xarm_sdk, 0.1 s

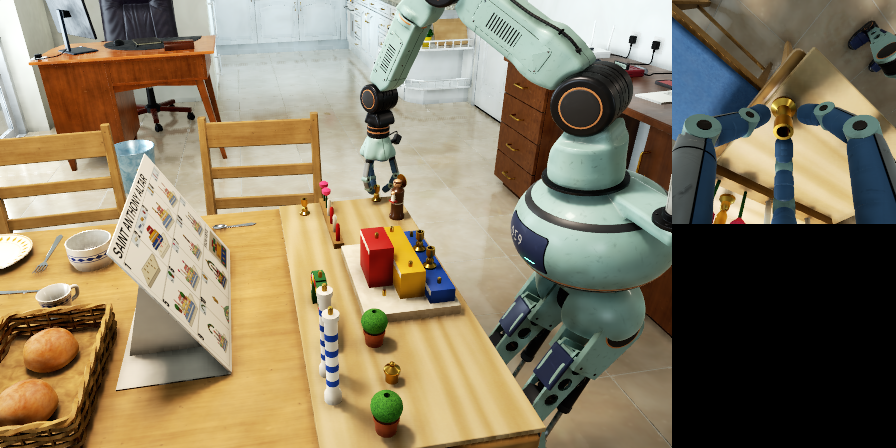R 293 -405 51, 1 0 -100, -16 99 0, 29, tips 0 -22 147, 20 11 147, -19 11 146. Base. Camera 636 922 663, -15 -87 -47, -98 18 -2
arm.set_servo_cartesian([293.5, -405.2, 50.5, 179.9, 0.4, -170.7])
arm.set_gripper_position(171)
arm.move_thumb(0.0, -22.5, 146.5)
arm.move_index(19.5, 10.9, 146.5)
arm.move_middle(-19.1, 11.1, 146.3)
base.move(0.0, 0.0, 0.0)

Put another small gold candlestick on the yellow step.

arm.set_servo_cartesian([293.4, -405.3, 50.7, 179.9, 0.4, -170.7])
arm.set_gripper_position(115)
arm.move_thumb(0.0, -17.7, 146.5)
arm.move_index(15.6, 8.9, 146.5)
arm.move_middle(-15.2, 9.1, 146.3)
